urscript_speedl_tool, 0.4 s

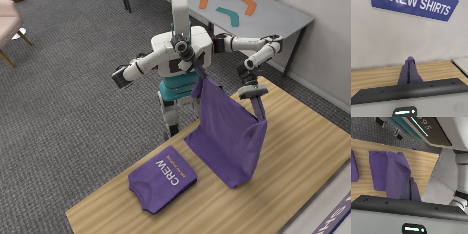R 79 840 846, 44 89 11, 69 -42 59, 2. L 311 840 543, 22 45 -87, -87 -32 -38, 3. Base. Camera 2097, -7 82 57, 100 8 0

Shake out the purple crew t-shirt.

speedl(in_tool([0.021, 0.045, 0.125, 0.01, 0.08, 0.01]), a=5) # right
rq_move(255) # right
speedl(in_tool([-0.064, -0.118, 0.007, 0.08, -0.01, 0.04]), a=5) # left
rq_move(253) # left
set_base([0.000, 0.000, 0.000])
